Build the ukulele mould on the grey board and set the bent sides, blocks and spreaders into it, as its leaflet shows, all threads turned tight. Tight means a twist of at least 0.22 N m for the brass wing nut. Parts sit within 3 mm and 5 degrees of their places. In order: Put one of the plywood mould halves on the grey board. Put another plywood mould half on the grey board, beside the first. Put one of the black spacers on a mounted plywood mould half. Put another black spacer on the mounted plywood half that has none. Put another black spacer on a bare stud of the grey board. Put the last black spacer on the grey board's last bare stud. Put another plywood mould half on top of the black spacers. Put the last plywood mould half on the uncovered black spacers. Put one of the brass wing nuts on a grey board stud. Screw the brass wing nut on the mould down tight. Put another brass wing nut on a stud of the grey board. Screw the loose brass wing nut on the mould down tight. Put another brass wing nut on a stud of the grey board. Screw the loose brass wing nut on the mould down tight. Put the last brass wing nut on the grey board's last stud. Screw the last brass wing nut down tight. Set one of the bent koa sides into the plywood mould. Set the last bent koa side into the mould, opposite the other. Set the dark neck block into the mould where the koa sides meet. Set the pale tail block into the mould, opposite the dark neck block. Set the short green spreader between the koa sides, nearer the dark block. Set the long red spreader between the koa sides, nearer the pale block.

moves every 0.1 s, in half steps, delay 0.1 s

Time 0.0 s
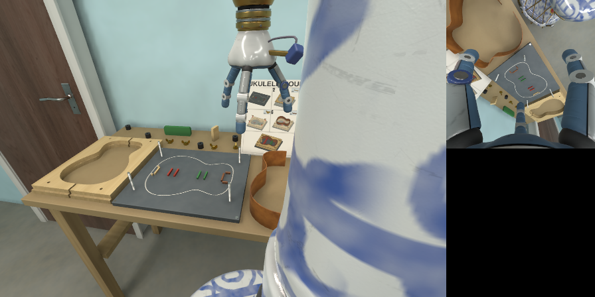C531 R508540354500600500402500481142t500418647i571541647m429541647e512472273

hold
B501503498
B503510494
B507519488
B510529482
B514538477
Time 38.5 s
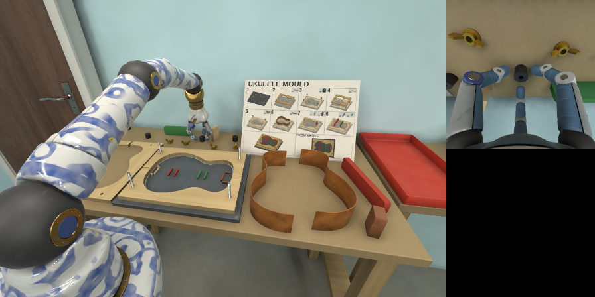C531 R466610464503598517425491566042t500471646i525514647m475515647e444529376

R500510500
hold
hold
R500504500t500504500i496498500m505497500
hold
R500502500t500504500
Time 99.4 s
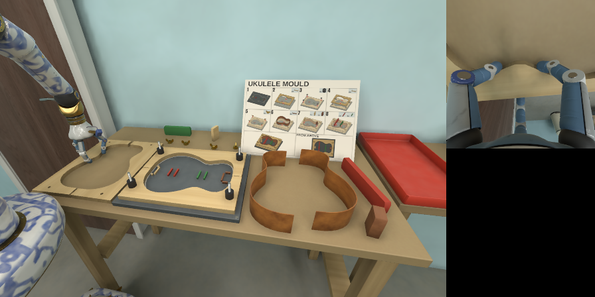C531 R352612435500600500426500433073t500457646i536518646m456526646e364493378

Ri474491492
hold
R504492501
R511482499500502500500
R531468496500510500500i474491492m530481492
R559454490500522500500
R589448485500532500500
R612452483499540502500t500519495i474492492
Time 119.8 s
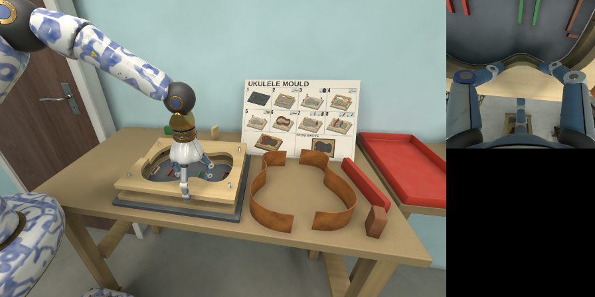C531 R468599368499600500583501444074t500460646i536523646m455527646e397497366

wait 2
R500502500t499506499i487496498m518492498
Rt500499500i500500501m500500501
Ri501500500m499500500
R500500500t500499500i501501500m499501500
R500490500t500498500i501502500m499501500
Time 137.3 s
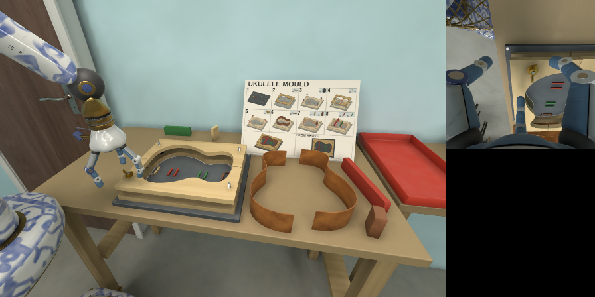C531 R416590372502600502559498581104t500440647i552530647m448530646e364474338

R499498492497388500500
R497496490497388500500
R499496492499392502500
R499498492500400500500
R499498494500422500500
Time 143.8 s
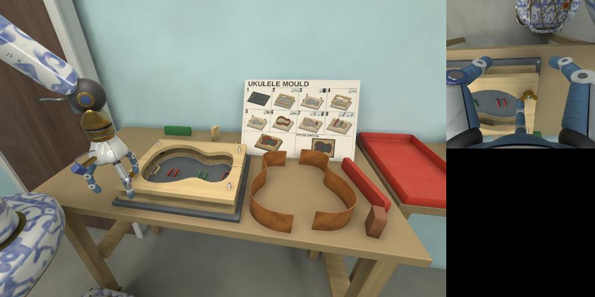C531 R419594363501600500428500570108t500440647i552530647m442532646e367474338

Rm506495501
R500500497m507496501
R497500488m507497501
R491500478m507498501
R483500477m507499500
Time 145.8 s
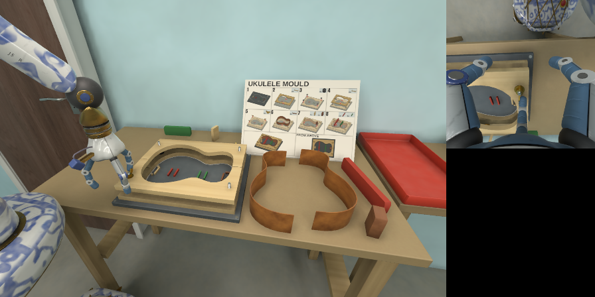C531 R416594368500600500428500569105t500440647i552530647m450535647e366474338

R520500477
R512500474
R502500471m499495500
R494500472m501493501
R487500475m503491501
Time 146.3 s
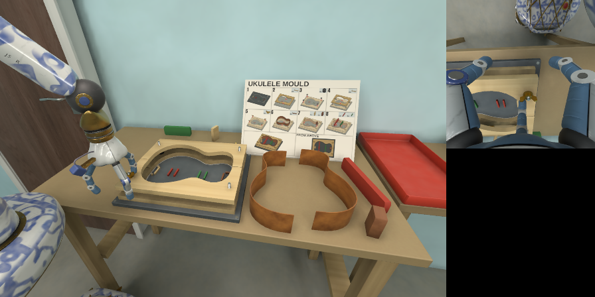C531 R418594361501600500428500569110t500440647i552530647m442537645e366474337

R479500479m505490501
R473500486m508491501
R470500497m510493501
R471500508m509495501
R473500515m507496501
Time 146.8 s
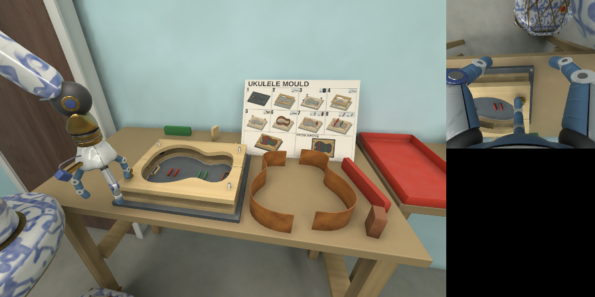C531 R412594359501600500429500570104t500440647i552530647m445524646e363473331

R480500523m505499501
R488500526m504503501
R498500529m502506501
R505502529m500508500
R515502527m498510500
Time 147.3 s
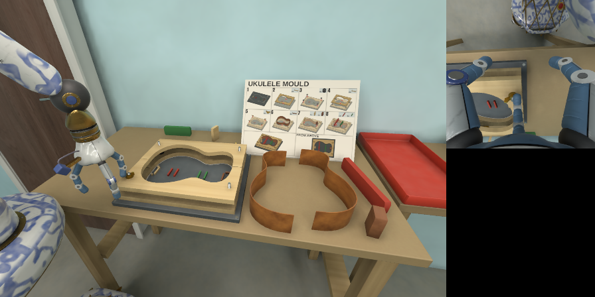C531 R410594365501600500429500570099t500439647i552530647m452519647e363473332

R521502521m494513500
R529502515m489516500
R531504509m484518499
R533504500m477517499
R530504493m470515498
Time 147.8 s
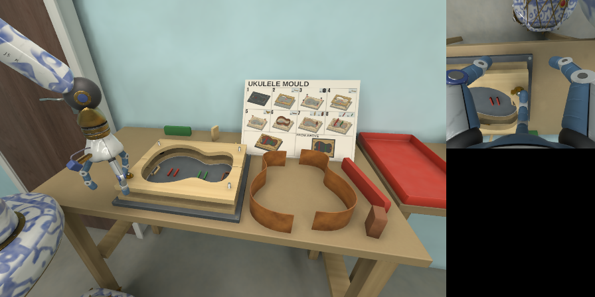C531 R415594367500600501428500570092t500439647i552530647m469528646e366474337

R525502484m464512498
R520502480m460508497
R513502477m458504496
R509500479m459500495
R507492488m461496495
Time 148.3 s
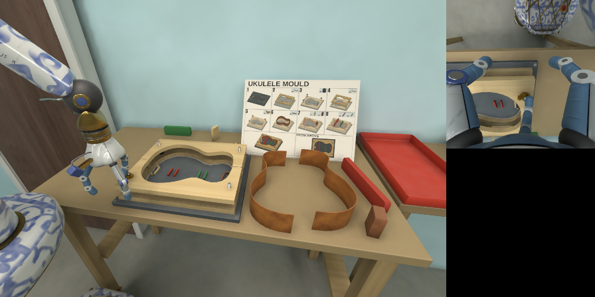C531 R417594361499600500426499568107t500439647i552530647m456547645e366474336

R512480501m464492494
R509476527m469490494
R500480546m496489500
R492486557m518492505
R491492554m523494506
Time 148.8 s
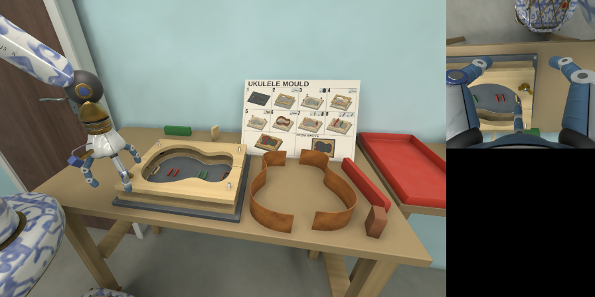C531 R417590367501600500428500569120t500440647i552530647m425536641e365473335

R496496535m518496504
R499498514
hold
hold
hold
hold
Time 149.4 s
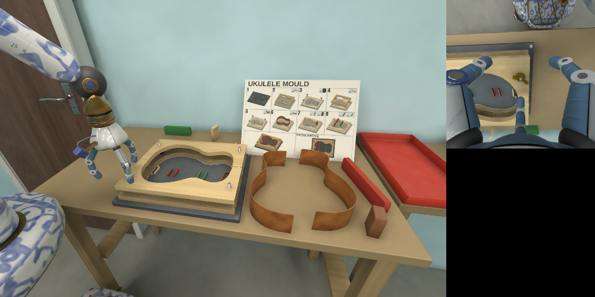C531 R417589373501600500428500570105t500440647i552530647m447531647e365474338

hold
R501500498
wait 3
R500500503500490500500t500503500i495497500m505497500
R502502507500478500500t500508500i490494500m510494500
R503504515500460500500t500509500i490494500m511494500
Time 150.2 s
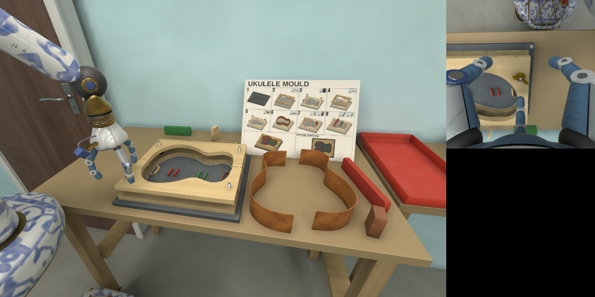C531 R417589373501600500425500566101t500441647i550529647m449529647e365474338

R507508520500446500500t500509500i490494500m511494500
R506510522500440500500t500506500i490494495m511494496
R507512520500446500500t500505500i490494492m510494492
R503516515500462500500t500506499i490494488m511494488
R501520508500478500500t500510494i490494490m510494490
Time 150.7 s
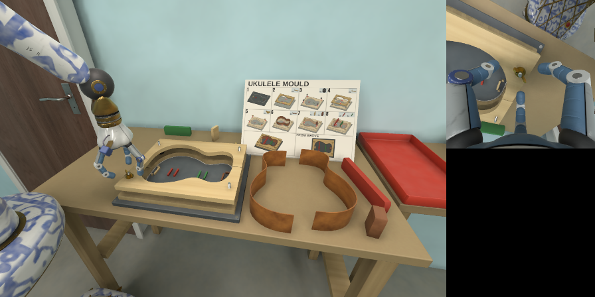C531 R418592378500600500403500524064t500453647i532518639m468518639e368475344

R500516503500490500500t500512489i492495493m508495493
R500510500t500512487i496498497m503498497
R500506500t500511491i497498499m502499499
Rt500507499i497499499m503498499
Rt500502504i491495495m510494495
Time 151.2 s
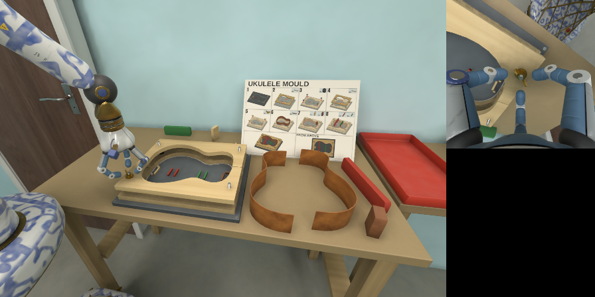C531 R418595378500600500402500520042t500470633i525514632m475514633e369476346

Rt500494503i499500500m501500500
Rt500500497
Rt500509496i501500503m500500503
R500508500t500504497i497498501m503498501
R501518498t500504499
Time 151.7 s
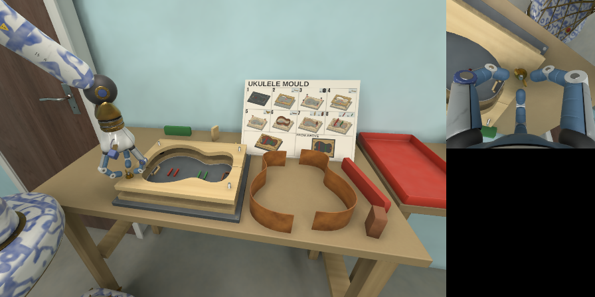C531 R418595378500600500402500520035t500474633i522513632m478513633e369476346

R501520498t500505500i496497500m505497500e504506518
R500516500t500505500i496498500m504497500
R499508502501510498500t500504500i496498500m504498500
R500502500501528498500t500504500i496498500m505497500
R500500500500562500500t500504500i496498500m505498500
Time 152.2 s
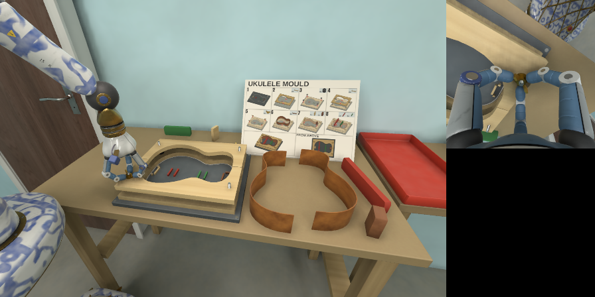C531 R418599378501600500403501525022t500479633i516509633m485509633e370477349

R500500500500594500500t500505500i496497500m505497500
R498500499500612500500t500505499i498499500m505497500
R497500498500616500500t500506499i500500499m505497500
R498502499500616500500t500507498m500500499e487504520
R496502499500618500500i499500499
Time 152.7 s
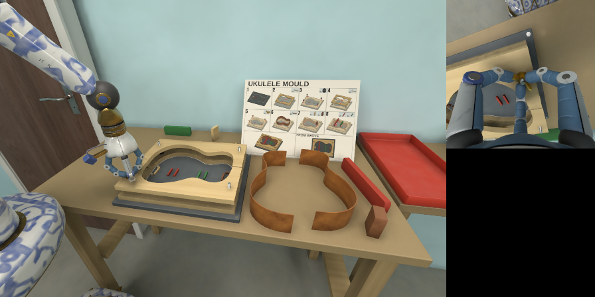C531 R419599378501600500457500590016t500482634i516508634m491506634e369478351

R492502501500618500500t500507498
R490502503502612501500t500507498i497501499
R491502505500586500500t500508498
R498500503498480499500i496501498
Rt500508497i495501498
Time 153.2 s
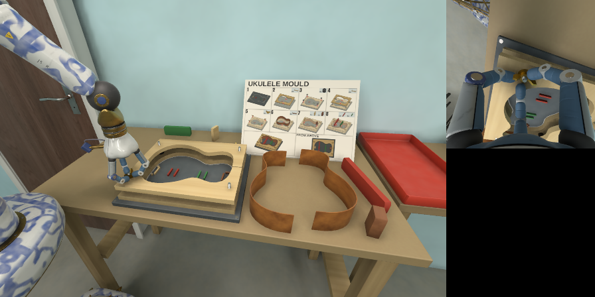C531 R420599377500600500539500592018t500484635i521508635m489506632e366479355

Rt500508497i496501498
Rt500507498
R498500503500500500500
R499500502t500507498
Rt500503497i496499498m502499499
Ri495498498
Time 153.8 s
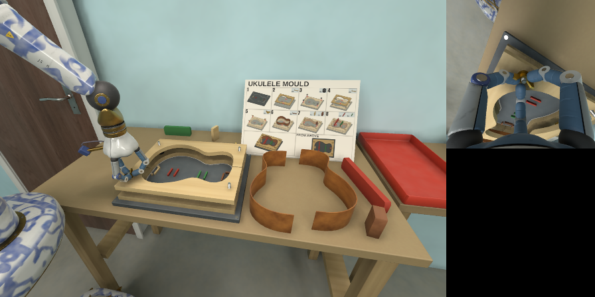C531 R420599377501600500518500598013t500490634i518510633m489506632e367479354

hold
Rt500502498i496498498
Rt500501500i499500500
Rt500500501i501501500m499501500
Rt500499500m498501500
R500498500t500498500i502502500m497502501
R500494500i502502500m496502501
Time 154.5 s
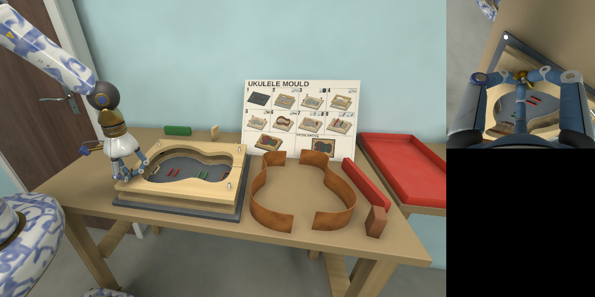C531 R420599378501600500518500598014t500489634i519510633m490506632e367479354

R500484500t500494500i505503500m495503501
R498468499t500484500i508505500m491505501
R497454500t500480498i510506503m489506500
R500454500t500483498i506504501
R502462501t500496498i502501499
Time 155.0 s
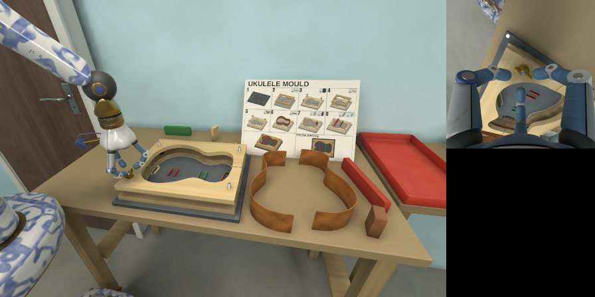C531 R419590378501600500518500598044t500469633i529517635m478512632e364476347

R502478501t500503499i498499497
Rt500505500i497498498
Ri496498499
R500500500
hold
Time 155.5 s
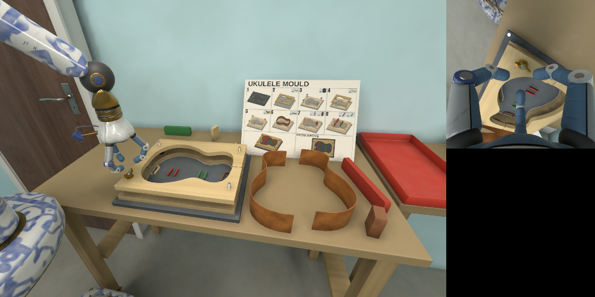C531 R420587378501600500518500598040t500472633i525514632m476514632e364475345

hold
R499500502
hold
R499500502
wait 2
B500499500
B500494500
B500486500
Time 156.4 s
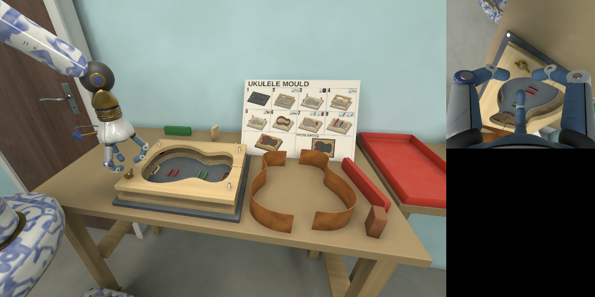C531 R419588378501600500518500598040t500472633i524514632m476514632e364475345

B500477500
B500469500
B500462500
B500456500
B500451500
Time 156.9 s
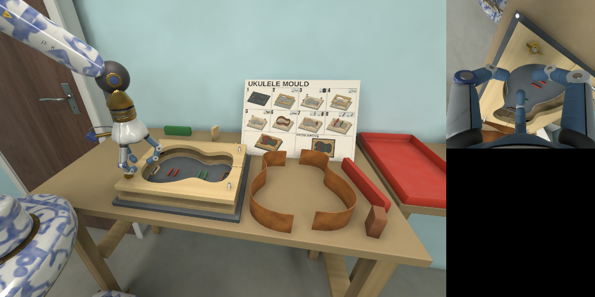C531 R434588375501600500518500598040t500472633i524514632m476514632e381475342

B500447500
B500443500
B499441500
B499441500
B500442499
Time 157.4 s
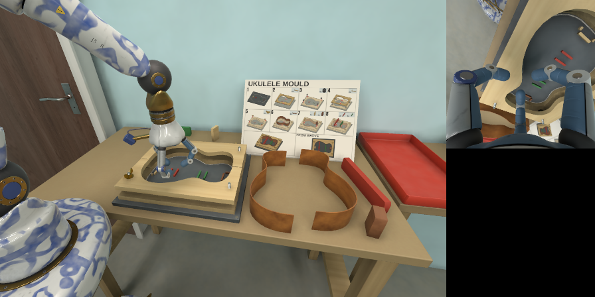C531 R463588369501600500518500598040t500472633i524514632m476514632e410475335

B500444499
B500447500
B500452500
B500458500
B500464500
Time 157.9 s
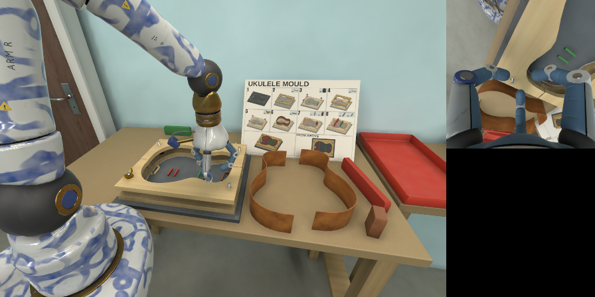C531 R487588363501600500518500598040t500472633i524514632m476514632e431475331

B500471500
B500479500
B500487500
hold
hold
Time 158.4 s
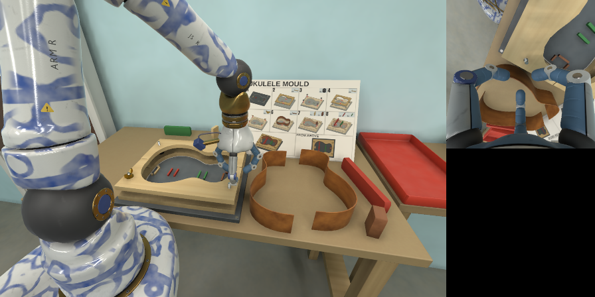C531 R501588360501600500518500598040t500472633i524514632m476514632e445475328

hold
hold
R493498515
R480494535500498500500
R466488564
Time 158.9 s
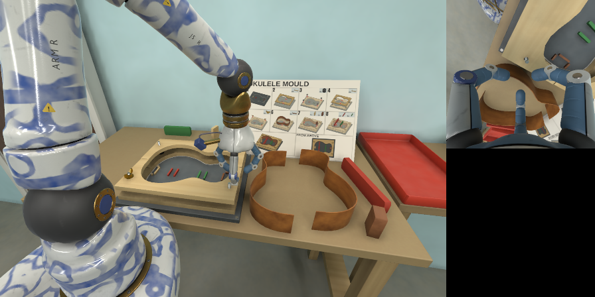C531 R500587361501600500518500598040t500472633i524514632m476514632e445475328

R453486587500496500500
R444486603
R440490608502496501500
R440494610502496501500
R439500612502496501500
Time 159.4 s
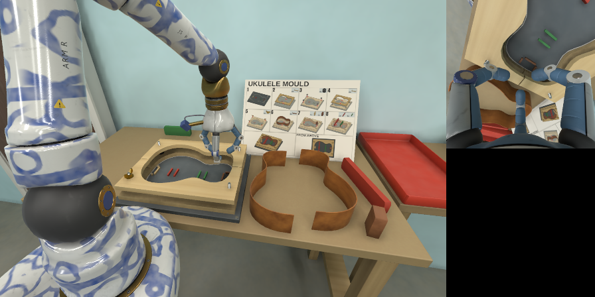C531 R488584384501600499515500599040t500472633i524514632m476514632e440477335

R439506612502496501500
R439512612502496501500
R440518610502496501500
R440522610502496501500e474546570
R441528609504496501500e475554572
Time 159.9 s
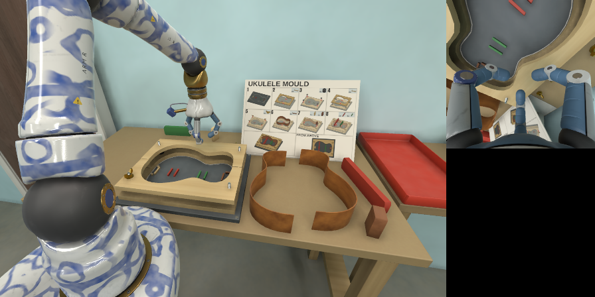C531 R472586413501600499512501599040t500472633i524514632m476514632e434485352

R443534607504494501500
R446540607
R447544605502496501500
R448548601502496501500
R452546592
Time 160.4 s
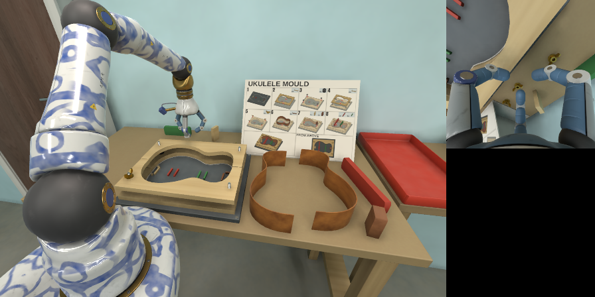C531 R457595441500600499508501600040t500472633i524514632m476514632e429502371

R464536570504498501500
R476524547504498501500
R490510523
hold
hold
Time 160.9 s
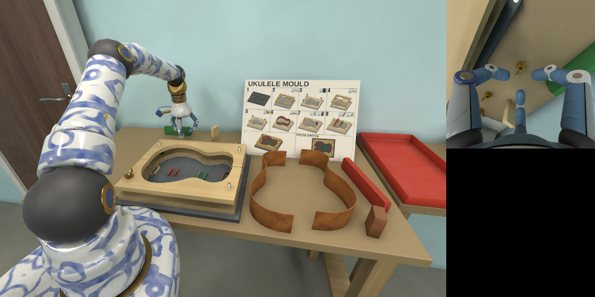C531 R448603457500600500506500600040t500472633i524514632m476514632e429517381

hold
hold
hold
R504498501
hold
R503500500
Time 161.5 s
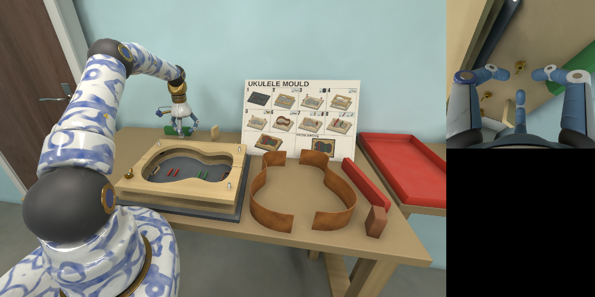C531 R448603457500600500506500600040t500472633i524514632m476514632e429517381

hold
hold
R500506500
R500516500
R498530499
R500538497
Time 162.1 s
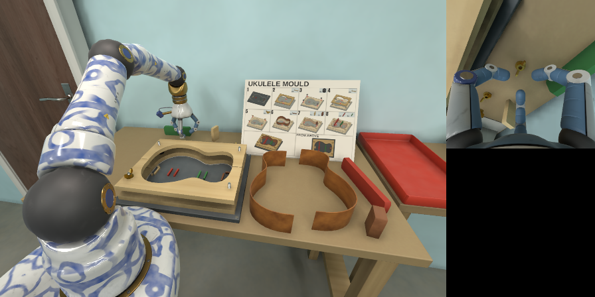C531 R449604457500600500506500600040t500472633i524514632m476514632e429518382

R500540500
R500538500
R500532500
R500524500
R500516500
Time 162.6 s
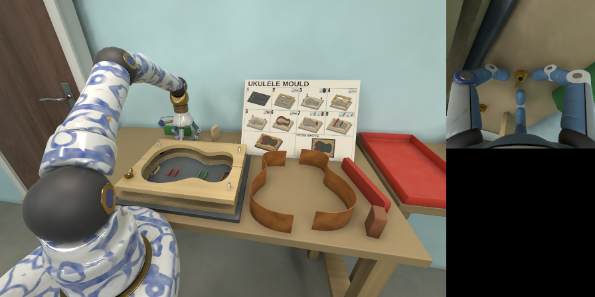C531 R448615457500600500506500600040t500472633i524514632m476514632e429522384

R500510500
hold
hold
Rt500505500i496498500m504498500
hold
hold
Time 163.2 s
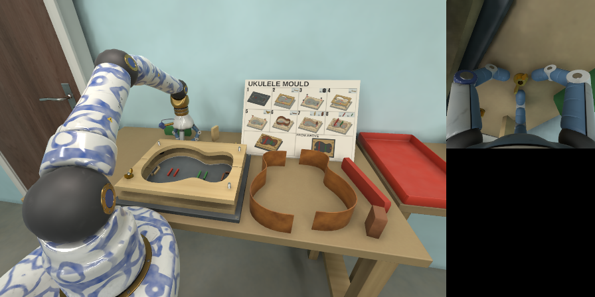C531 R448616457500600501506499600038t500473632i524514632m477513632e429523384

Rt500503500i496498500m504498500
Ri496498501m504498501
Rt500502501i496498501
Rt500503501i496498501m504498501
Rt500504500i496497500m504498500
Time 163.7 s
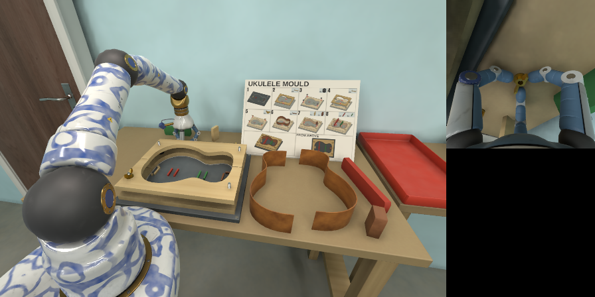C531 R448616457500600501506499600026t500478632i518511632m482510632e429523384

Rt500504500i496497500m504497500
Rt500504500i496497500m504497500
Rt500499500i501500500m504497500
Rt500500499i499499500m501500500
Rt500502498i496497497m504498497
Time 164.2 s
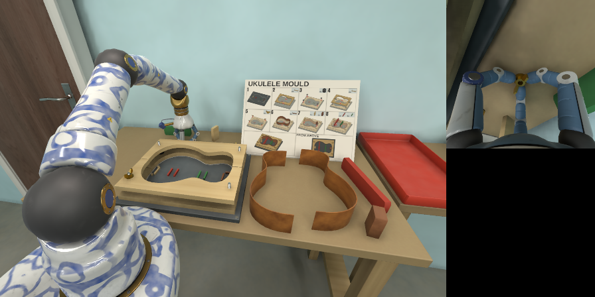C531 R449616457500600501506499600018t500482633i515508633m487507633e429522384

Rt500506497i492496495m507496495
Rt500507496i490495493m509495493
Ri490495494m509495494
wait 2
R500490497i490494494
R498472496
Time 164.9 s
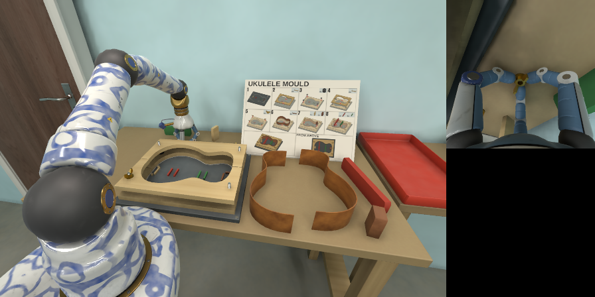C531 R449616457500600501506499600017t500482632i515508633m487507633e429523384

R493444492500496500500e488470486
R488426483500488500500
R473424459498472499500
R456432436498456499500
R440442414497444500500
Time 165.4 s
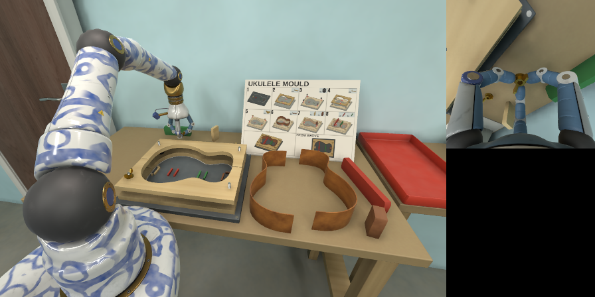C531 R445601451500600501492499600017t500482633i514508633m487507633e426512378

R433456403496436499500
R438472410496440499500
R448486427496450499500
R468500453497468500500
R483506477497484500500
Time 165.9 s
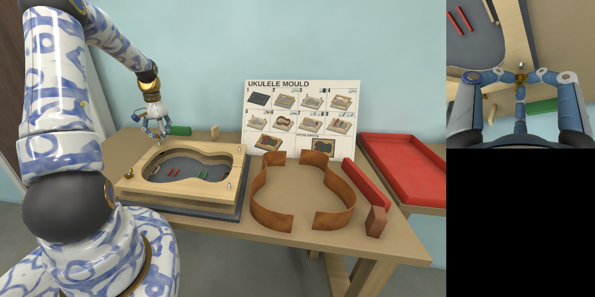C531 R430593430501600500446500584017t500482633i514508633m487507633e421492360

R495506494
hold
hold
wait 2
R500502500
R500504497
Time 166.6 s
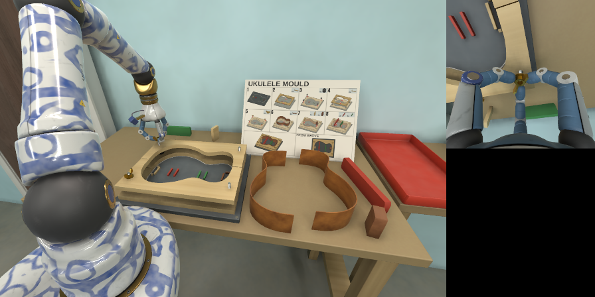C531 R429594428500600499443501582017t500482633i514508633m487507633e421491358

R500506497499500502500
R498506499
R500506500
R500506500
R500506500
